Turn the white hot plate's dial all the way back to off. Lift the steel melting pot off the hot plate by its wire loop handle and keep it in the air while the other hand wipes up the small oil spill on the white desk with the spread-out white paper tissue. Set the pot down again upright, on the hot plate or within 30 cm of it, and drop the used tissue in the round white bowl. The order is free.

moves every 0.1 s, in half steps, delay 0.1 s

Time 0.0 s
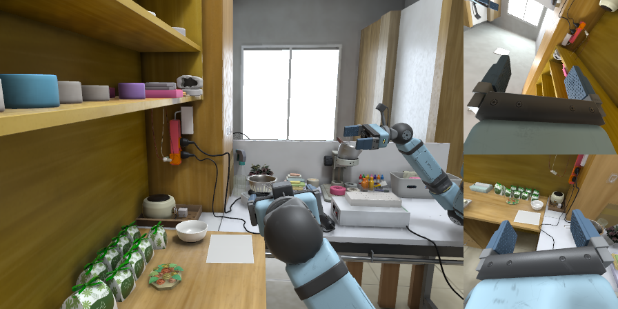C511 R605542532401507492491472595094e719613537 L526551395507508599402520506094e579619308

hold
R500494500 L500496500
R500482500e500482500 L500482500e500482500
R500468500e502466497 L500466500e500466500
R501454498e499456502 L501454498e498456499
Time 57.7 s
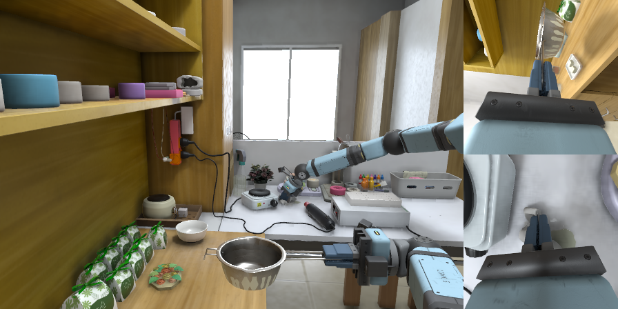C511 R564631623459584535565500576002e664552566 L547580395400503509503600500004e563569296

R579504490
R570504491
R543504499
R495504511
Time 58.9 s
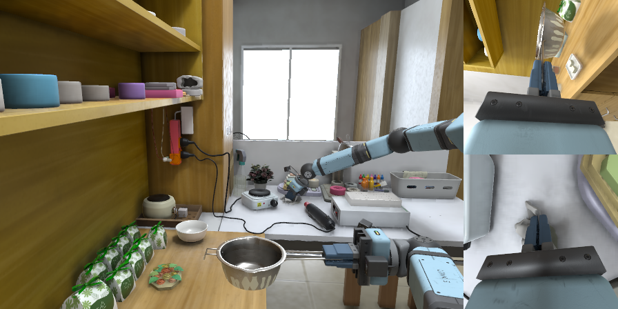C511 R573631627459584536565500576002e669550567 L547580395400503509503600500004e563569296

R541504498
R495504511
R458504521
R439504527
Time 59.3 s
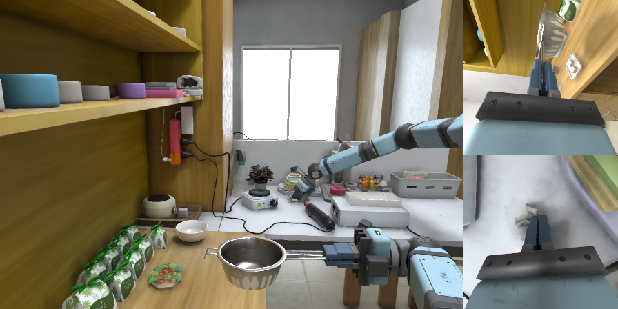C511 R578631627459584535565500576002e676546568 L547580395400503509503600500004e563569296

R441504527e434530485
R476504517
R515504506
R560504496
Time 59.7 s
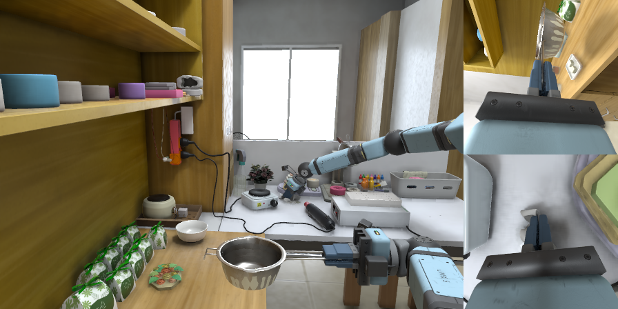C511 R570631631459584535565500576002e665552566 L547580395400503509503600500004e563569296

R581504489
R571504490
R540504496
R489504505
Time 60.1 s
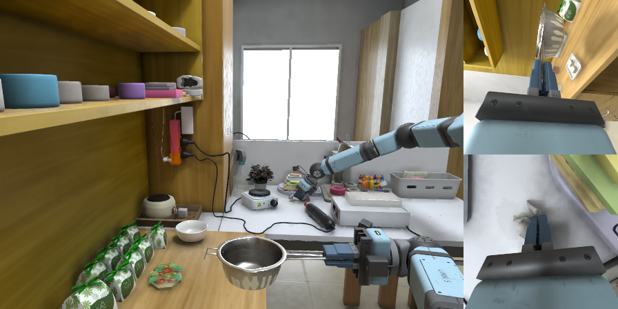C511 R583631630458584536565500576002e677546568 L547580395400503509503600500004e563569296

R447504511
R426504513
R429504510
R462504502
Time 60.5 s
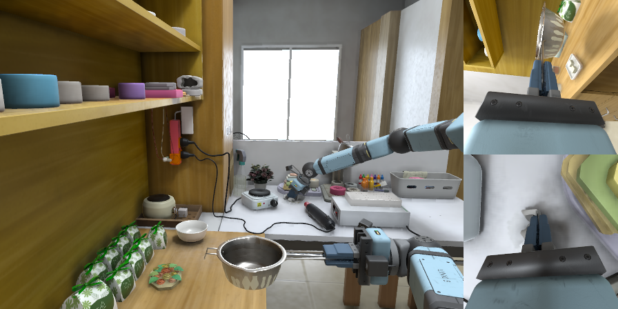C511 R572631632459584535565500576002e670550567 L547580395400503509503600500004e563569296

R504504491
R546504481
R570504474
R561504477
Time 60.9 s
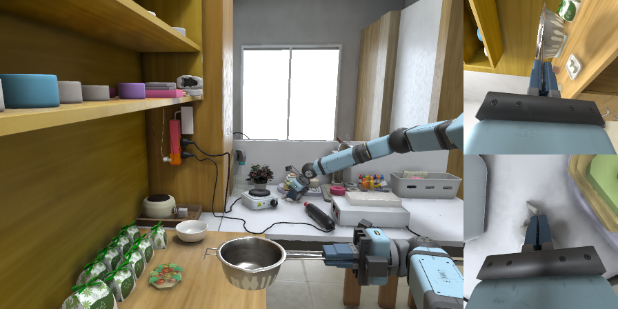C511 R575631629459584536565500576002e670550567 L547580395400503509503600500004e563569296

R529504484
R484504496
R444504506e449524493
R425504512
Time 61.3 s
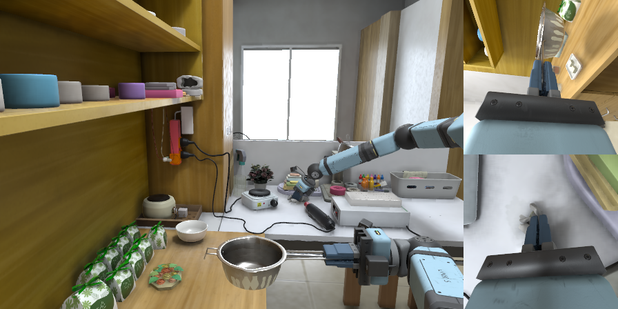C511 R577631626459584535565500576002e676547568 L547580395400503509503600500004e563569296

R427504512
R464504502
R506504492
R551504487
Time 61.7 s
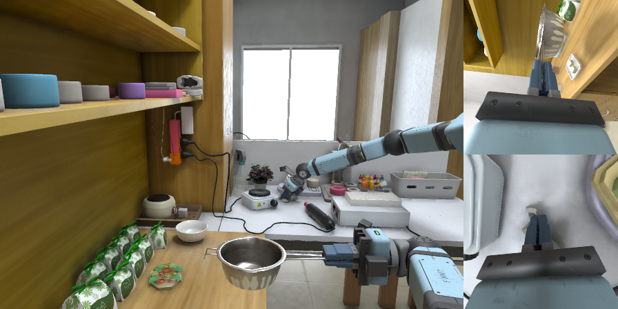C511 R566631627459584535565500576002e664552565 L547580395400503509503600500004e563569296

R578504487
R570504491
R543504499
R496504512
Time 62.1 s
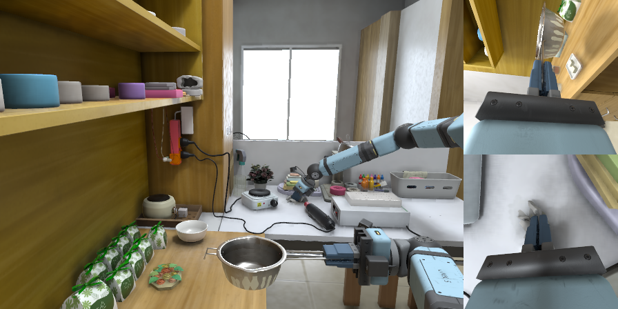C511 R579631625458584536565500576002e676546568 L547580395400503509503600500004e563569296

R456504523
R436504528
R440504526
R476504517
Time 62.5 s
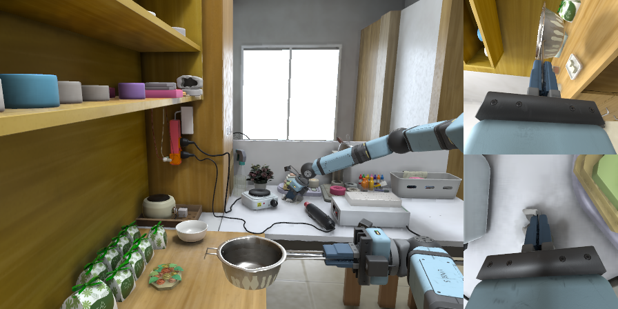C511 R570631629459584535565500576002e669550567 L547580395400503509503600500004e563569296

R518504506
R560504496
R580504488
R567504486
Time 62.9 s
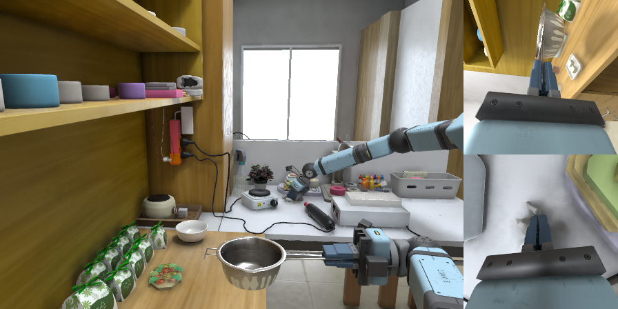C511 R576631630459584536565500576002e670550567 L547580395400503509503600500004e563569296

R533504489
R486504499
R444504509e446524493
R423504511e428534487
